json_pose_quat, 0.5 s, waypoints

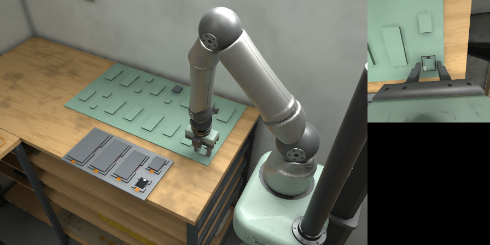R 356 -62 24, 0 -13 -99, -100 1 0, 42. Base. Camera -19 728 990, 36 -63 -69, -87 -49 -1
{"arm": {"position": [0.356, -0.062, 0.024], "rotation": [0.046, 0.701, -0.710, 0.047], "gripper": 0.042}, "base": [0.000, 0.000, 0.000]}

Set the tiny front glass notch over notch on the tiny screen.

{"arm": {"position": [0.356, -0.068, 0.023], "rotation": [0.002, 0.702, -0.712, 0.000], "gripper": 0.045}}
